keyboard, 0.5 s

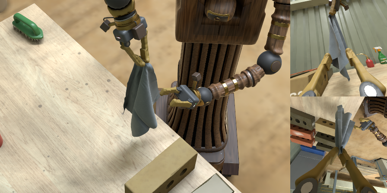R -3 988 828, 31 91 -29, 68 0 73, 2. L 90 1269 898, -64 -62 -45, -58 0 82, 41. Camera 1422, 0 82 58, 100 -1 0

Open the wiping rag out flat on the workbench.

R> x2 L> a36 r25 s22 x11
